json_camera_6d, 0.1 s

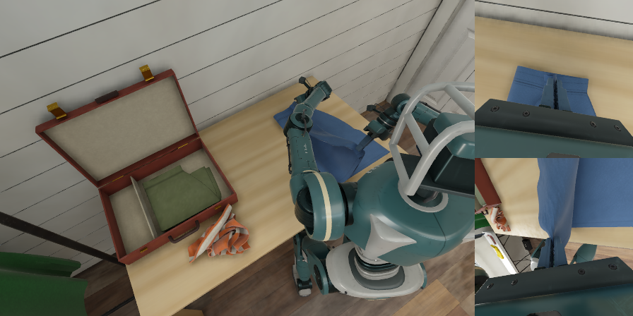R 483 -41 967, -43 70 58, 76 -6 64, 4. L 300 -276 1247, -31 7 95, 87 -38 31, 4. Base. Camera 1006, -9 -54 -84
{"right": {"position": [0.483, -0.041, 0.967], "rotation": [-0.484, -0.715, 0.505, 0.763, -0.063, 0.643], "gripper": 0.004}, "left": {"position": [0.300, -0.276, 1.247], "rotation": [-0.388, -0.920, -0.053, 0.869, -0.384, 0.312], "gripper": 0.004}, "base": [0.000, 0.000, 0.000]}

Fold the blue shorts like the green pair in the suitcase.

{"right": {"position": [0.477, -0.038, 0.966], "rotation": [-0.484, -0.715, 0.505, 0.763, -0.063, 0.643], "gripper": 0.006}, "left": {"position": [0.295, -0.273, 1.246], "rotation": [-0.386, -0.921, -0.052, 0.869, -0.382, 0.313], "gripper": 0.003}, "base": [0.002, -0.004, 0.000]}
